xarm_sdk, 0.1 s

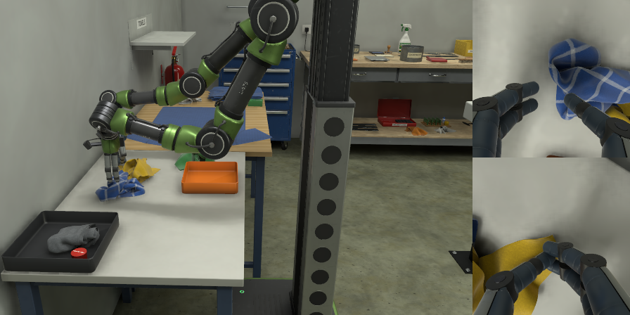R 642 -215 33, 0 0 -100, 50 -87 0, 0, tips 0 -4 144, 12 -1 146, -12 -1 146. L 589 69 93, 0 0 -100, 17 -99 0, 30, tips 0 24 146, 12 -23 147, -12 -23 147. Base. Camera 179 1397 686, 0 -93 -37, -100 -1 1
right.set_servo_cartesian([642.3, -215.1, 32.7, -180.0, 0.0, 29.8])
right.set_gripper_position(0)
right.move_thumb(0.0, -3.7, 143.9)
right.move_index(11.5, -1.1, 145.9)
right.move_middle(-11.5, -0.7, 146.1)
left.set_servo_cartesian([589.4, 69.0, 92.7, 179.9, 0.1, 9.7])
left.set_gripper_position(204)
left.move_thumb(0.0, 24.3, 145.6)
left.move_index(11.5, -23.0, 146.8)
left.move_middle(-11.5, -23.2, 146.9)
base.move(0.0, 0.0, 0.0)

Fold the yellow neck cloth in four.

right.set_servo_cartesian([642.6, -215.4, 43.7, -180.0, 0.1, 29.8])
right.move_thumb(0.0, 14.3, 133.6)
right.move_index(11.5, -16.7, 137.6)
right.move_middle(-11.5, -16.3, 137.4)
left.set_servo_cartesian([589.4, 69.1, 92.6, 179.9, 0.1, 9.7])
left.move_thumb(0.0, 24.5, 145.9)
left.move_index(11.5, -23.2, 147.2)
left.move_middle(-11.5, -23.1, 147.0)
base.move(0.0, 0.1, 0.0)
